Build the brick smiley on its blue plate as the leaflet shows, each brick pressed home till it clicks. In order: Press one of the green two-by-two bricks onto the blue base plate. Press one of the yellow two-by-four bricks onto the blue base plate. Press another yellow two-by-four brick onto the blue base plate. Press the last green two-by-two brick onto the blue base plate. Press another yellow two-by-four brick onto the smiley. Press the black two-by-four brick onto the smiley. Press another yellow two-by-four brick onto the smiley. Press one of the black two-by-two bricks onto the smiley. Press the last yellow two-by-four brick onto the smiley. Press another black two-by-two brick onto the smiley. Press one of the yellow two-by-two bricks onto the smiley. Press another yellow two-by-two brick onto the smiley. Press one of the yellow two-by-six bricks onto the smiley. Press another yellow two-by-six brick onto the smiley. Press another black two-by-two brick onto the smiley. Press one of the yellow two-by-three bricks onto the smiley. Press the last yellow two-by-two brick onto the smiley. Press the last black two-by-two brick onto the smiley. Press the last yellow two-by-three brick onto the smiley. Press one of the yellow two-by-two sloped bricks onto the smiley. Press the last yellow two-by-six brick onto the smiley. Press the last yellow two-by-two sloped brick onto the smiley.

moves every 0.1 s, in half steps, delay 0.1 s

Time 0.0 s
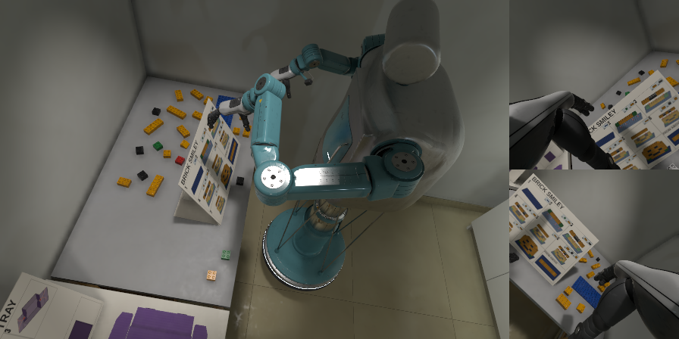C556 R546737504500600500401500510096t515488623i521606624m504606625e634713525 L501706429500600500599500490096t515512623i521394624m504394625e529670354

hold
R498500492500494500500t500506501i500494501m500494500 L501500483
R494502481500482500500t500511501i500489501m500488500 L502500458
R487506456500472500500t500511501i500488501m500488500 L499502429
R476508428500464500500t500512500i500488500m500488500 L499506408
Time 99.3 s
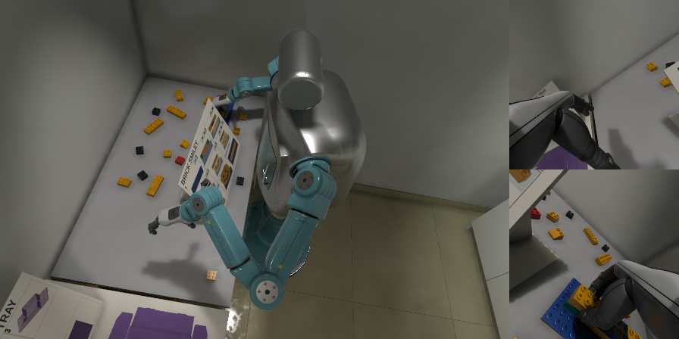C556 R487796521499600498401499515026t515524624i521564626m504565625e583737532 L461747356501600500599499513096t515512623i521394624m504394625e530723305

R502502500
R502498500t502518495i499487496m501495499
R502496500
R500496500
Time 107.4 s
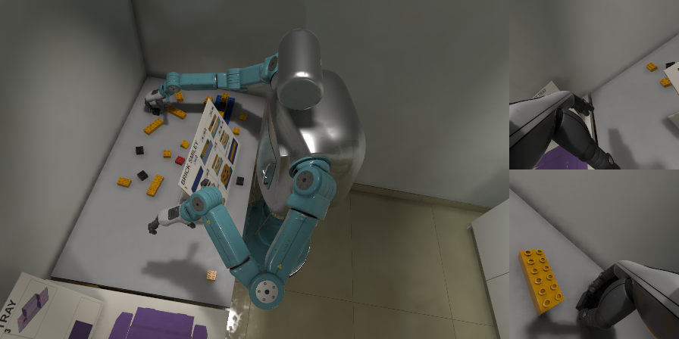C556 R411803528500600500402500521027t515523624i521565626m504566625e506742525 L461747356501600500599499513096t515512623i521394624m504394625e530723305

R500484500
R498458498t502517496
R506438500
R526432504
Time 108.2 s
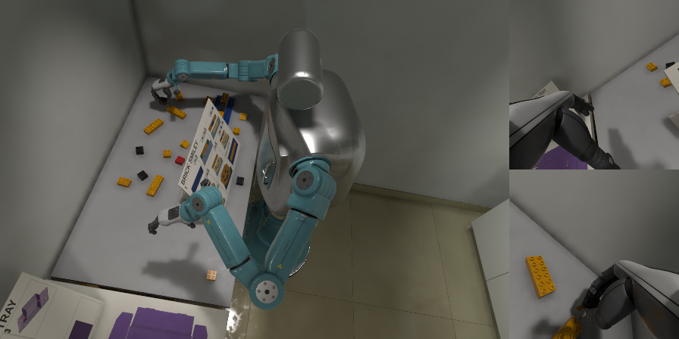C556 R423786531499600501402499520027t515524624i521564626m504566625e517739536 L461747356501600500599499513096t515512623i521394624m504394625e530723305

R602482524498498498500
R602486524
R602490524500498498500
R602496524500498498500
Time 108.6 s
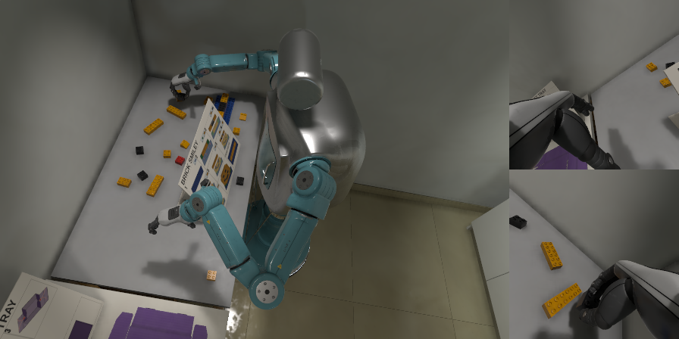C556 R444782536499600500402499519027t515524624i521564626m504566625e537732548 L461747356501600500599499513096t515512623i521394624m504394625e530723305

R602498526
R604500528500498498500
R604502528
R604504528
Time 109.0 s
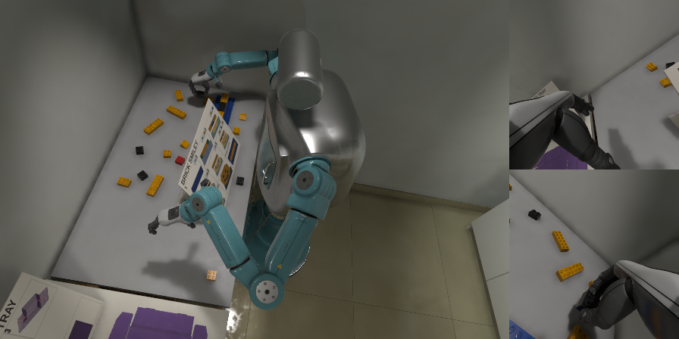C556 R466781541499600500402499517027t515524624i521564626m504566625e559727551 L461747356501600500599499513096t515512623i521394624m504394625e530723305

R600508526500500498500
R592510524500498498500e588488463
R575516519e571508454
R553524515e547524453
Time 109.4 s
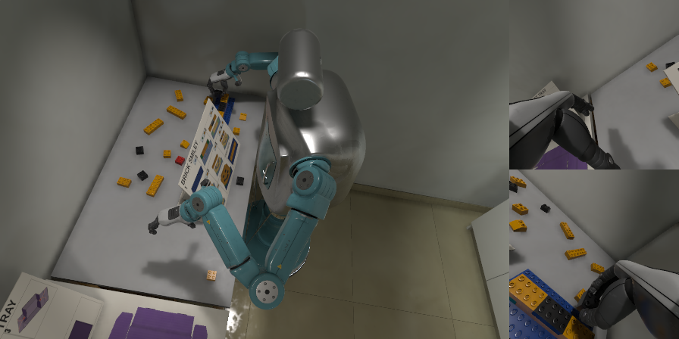C556 R486783546500600500401500517027t515524624i521564626m504566625e579724544 L461747356501600500599499513096t515512623i521394624m504394625e530723305

R531522508e526522466
R512512503
hold
hold
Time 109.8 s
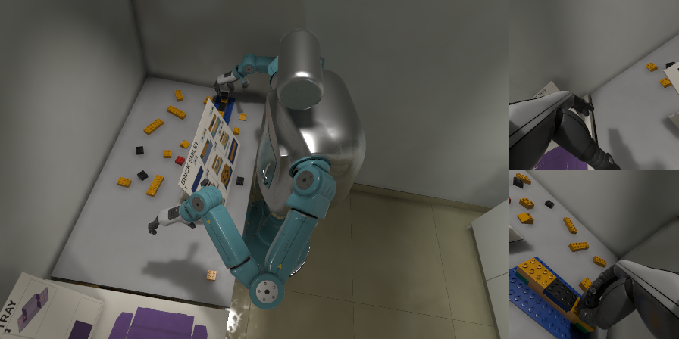C556 R492786548500600500401500517027t515524624i521564626m504566625e586727537 L461747356501600500599499513096t515512623i521394624m504394625e530723305

hold
R498516502
R496528504500502500500
R496524504
R498512502
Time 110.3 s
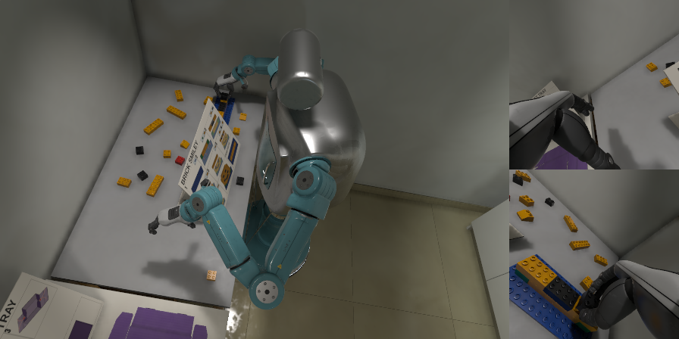C556 R491789548500600500401500517027t515524624i521564626m504566625e586729537 L461747356501600500599499513096t515512623i521394624m504394625e530723305

hold
hold
hold
R500504498t503524493i499484495m500493498
R500508498500502500500t504526492i499483494
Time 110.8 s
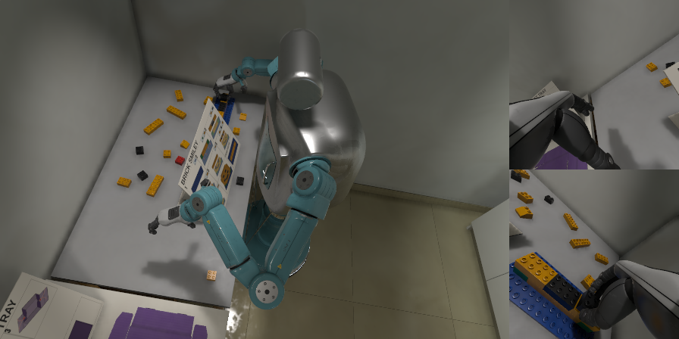C556 R491791549500600500402500517027t515524624i521564626m504566625e585729537 L461747356501600500599499513096t515512623i521394624m504394625e530723305

R502512500
R502514500m501493497
R504518500
R504520500
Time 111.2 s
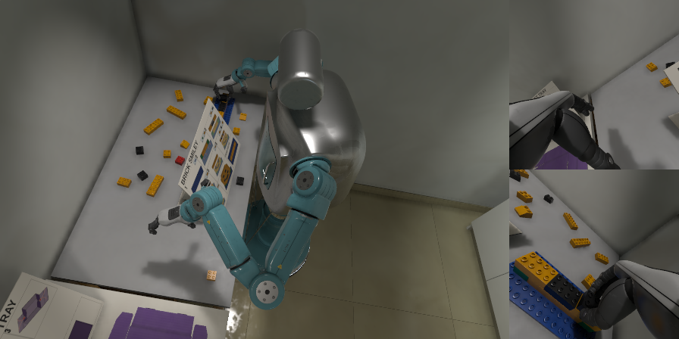C556 R491792548500600500402500518026t515524624i520564625m504565625e585730536 L461747355500600500599499513096t515512623i521394624m504394625e530723305

hold
R504516500m500493498
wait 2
R502510500t502513497i500491498m500496499
R500504500t501500500i500499500m501500500
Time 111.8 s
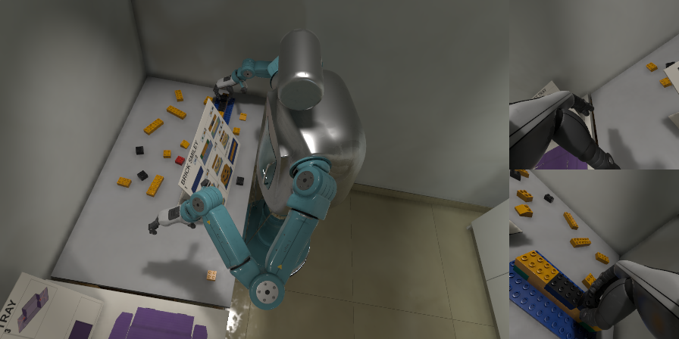C556 R491793548500600500402500518026t515524624i520564625m504565625e585730536 L461747355501600500599499513096t515512623i521394624m504394625e530723305

R500500500t500499500i500501500m500501500
R500496500t500499500i500502500m500502500
R500478500500500502500t500499500i500502500m500502500
R496460498t500498500i500502500m500503500
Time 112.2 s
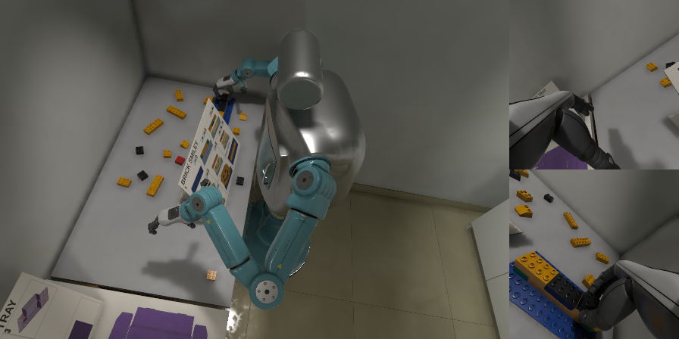C556 R491792548500600500402500518031t515521624i520566626m504567625e585730536 L461747356501600500599499513096t515512623i521394624m504394625e530723305

R480464499500494502500t500492500i500510500m500509500
R462482500500490500500t501491500i500513500m500512500
R440504500500486500500t501494500
R422520497500484500500
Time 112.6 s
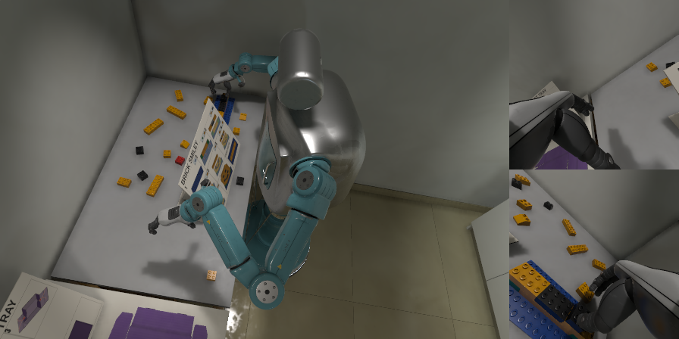C556 R485786548499600500401499513048t515514624i520577626m504577625e582728539 L461747356501600500599499513096t515512623i521394624m504394625e530723305

R410532495500482500500i501502500
R408540496500478500500t500502500
R402534500500474500500
R402524506500474500500
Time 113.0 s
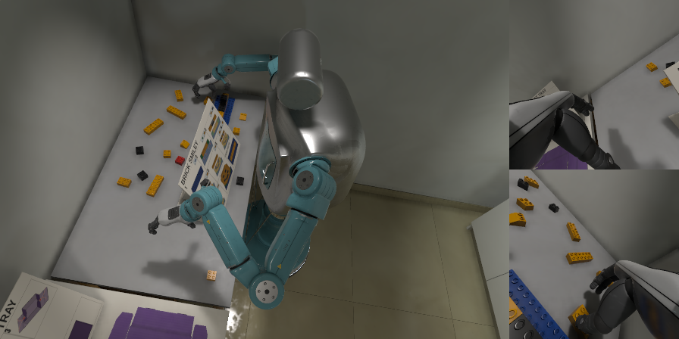C556 R466793547500600499400500498052t515513624i521580626m504580625e564730547 L461747356501600500599499513096t515512623i521394624m504394625e530723305

R403508520500474502500
R404494532500474502500e396496502
R410484538502476502500e401506488
R422482537500478502500
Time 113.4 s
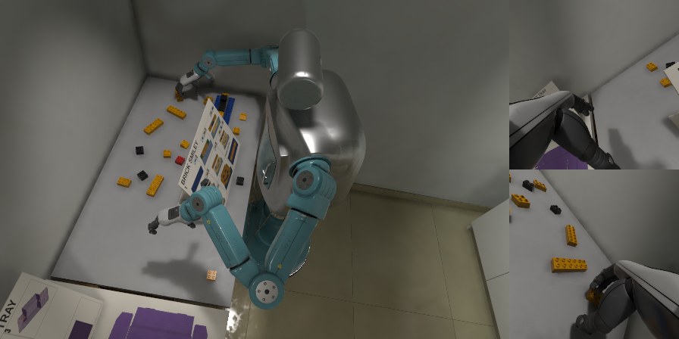C556 R446794552500600500402500480052t515513624i521580626m504580625e541728551 L461747356501600500599499513096t515512623i521394624m504394625e530723305

R440490530500482500500
R457500521500488500500
R477502511502494502500
hold
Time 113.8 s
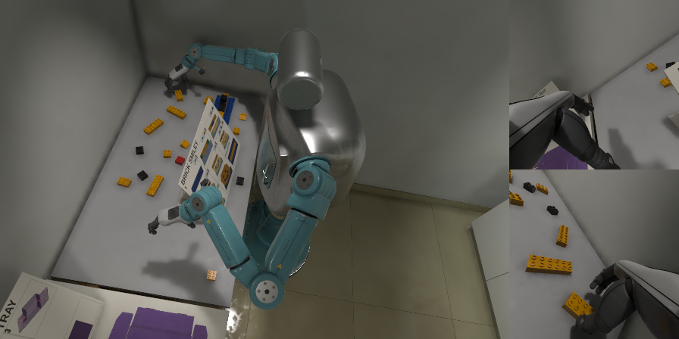C556 R435793558500600499405500469052t515513624i521580626m504580625e523730546 L461747356501600500599499513096t515512623i521394624m504394625e530723305

hold
R500500500500500500500
hold
hold
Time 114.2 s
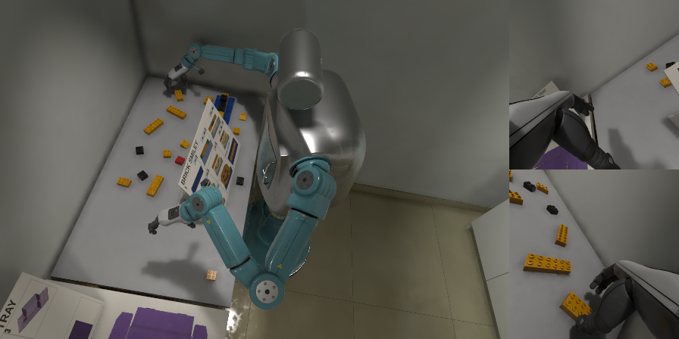C556 R434792558500600500405500468052t515513624i521580626m504580625e522730546 L461747356501600500599499513096t515512623i521394624m504394625e530723305

R500526500t500505500i500495499m500495500
R500550500
R500552500t500505500i500495500
R500538500t500504500i500496500m500496500
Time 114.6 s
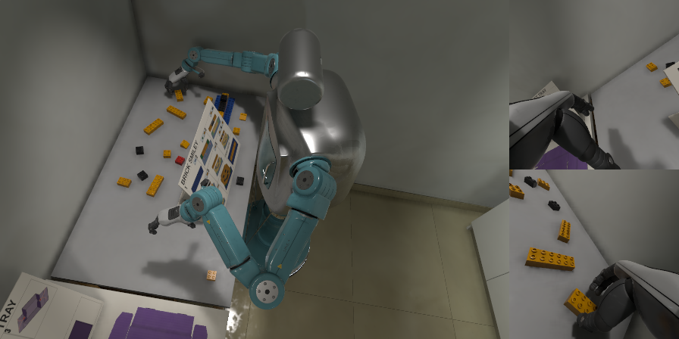C556 R434799558500600500405500468044t515517624i521576625m504576625e520732543 L461747356501600500599499513096t515512623i521394624m504394625e530723305

R500522500t500504500i500496500m500496500
R500512500t500504500i500495500m500496500
Rt500504500m500496500
Rt500504500i500496500m500496500
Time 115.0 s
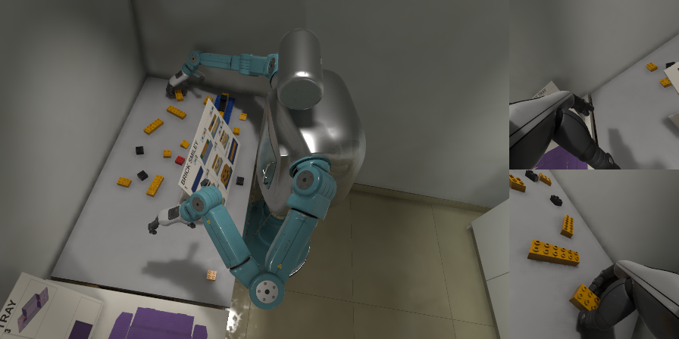C556 R434803558500600500405500468035t515521624i521571625m505571625e518734541 L461747356501600500599499513096t515512623i521394624m504394625e530723305

R500500500t500504500i500496500m500496500
Rt500504500i500496500m500496500
Rt500499500i500501500m500496500
Rt500505499i500498500m500499500
Rt501512497i499494498m500498499
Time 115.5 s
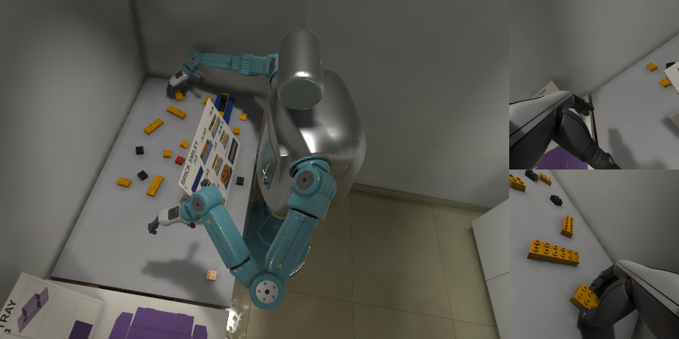C556 R434803558500600500405500468029t515523625i521568625m505567625e518734541 L461747356501600500599499513096t515512623i521394624m504394625e530723305

Rt501518495i499490497m500497498
Rt501516496m500496498
R498486500i500490497m500495498
R498458498i500490498
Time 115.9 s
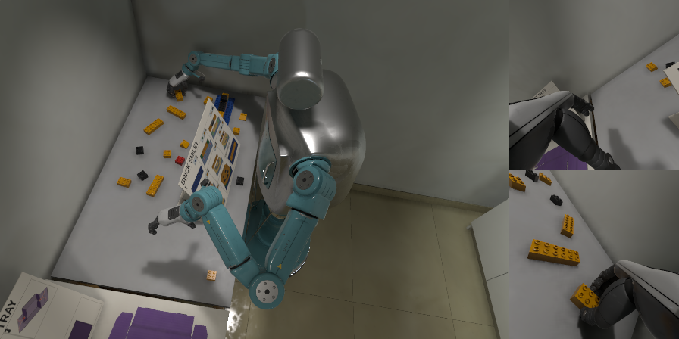C556 R434803558500600500405500468027t515526624i521567625m504568625e518734541 L461747356501600500599499513096t515512623i521394624m504394625e530723305

R505444488500502500500
R518450471500504500500
R535466448500504500500
R550480427498506500500
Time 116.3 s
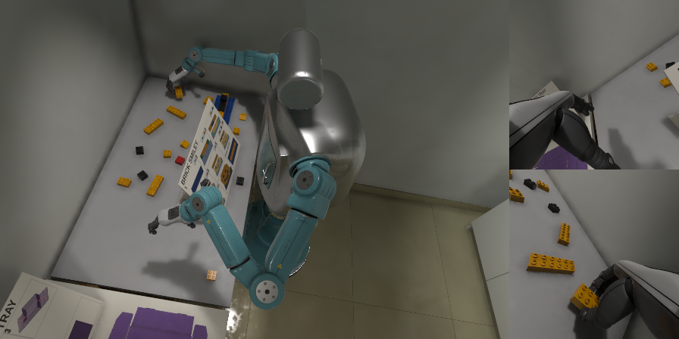C556 R436794555500600500405500470027t515526624i521567625m504568625e525731546 L461747356501600500599499513096t515512623i521394624m504394625e530723305

R565494418498508500500
R575504419498512500500
R586506431498516500500
R597502450498522498500
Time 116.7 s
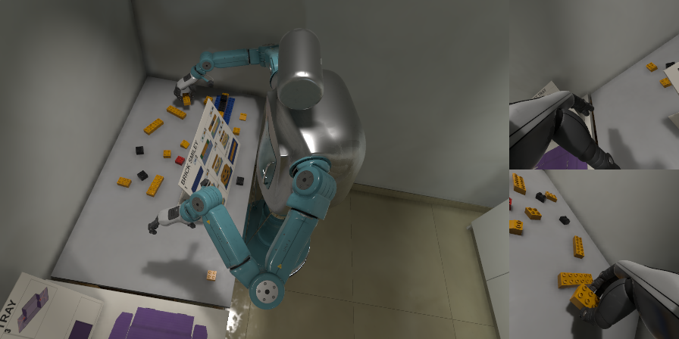C556 R449792540499600501403500475027t515526624i521567625m504568625e541727552 L461747356501600500599499513096t515512623i521394624m504394625e530723305

R605492476498528498500e613518477
R606482498498530500500
R603472510500530500500
R597466514500526498500
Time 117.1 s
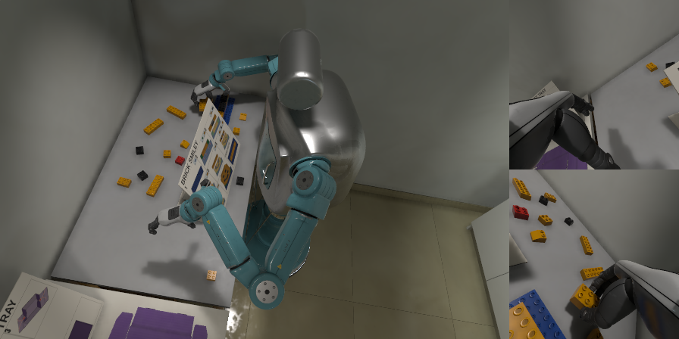C556 R470790533499600500400499494027t515526624i521567625m504568625e564729548 L461747356501600500599499513096t515512623i521394624m504394625e530723305

R583474513500522498500
R565488510500518498500
R540498506500512498500
R518502501
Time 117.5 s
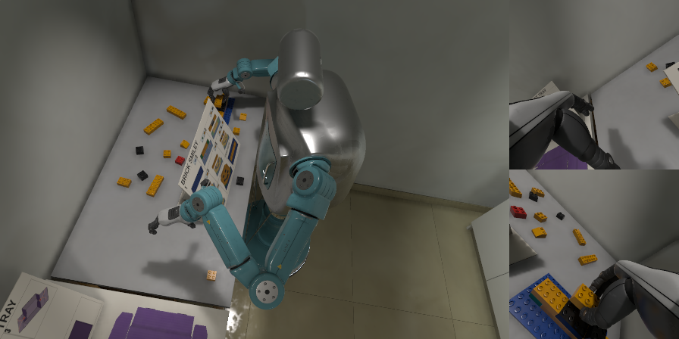C556 R487784536499600500401499511027t515526624i521567625m504568625e583727540 L461747356501600500599499513096t515512623i521394624m504394625e530723305

R504502500
hold
hold
R500516500498500500500
